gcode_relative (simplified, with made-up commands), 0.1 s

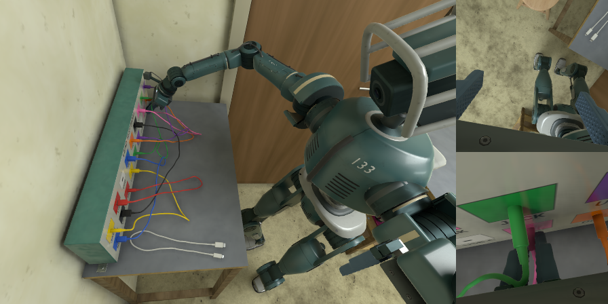R 525 -582 64, 56 -14 -81, -24 -97 0, 10. L 340 279 445, 0 0 -100, 0 -100 0, 110. Base. Camera 560 211 740, -33 -55 -76, -93 34 15

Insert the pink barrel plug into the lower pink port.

T1 G91 G1 X-0.6 Y-0.1 Z0.8 A0.3 B-0.2 C-0.1 S19.6
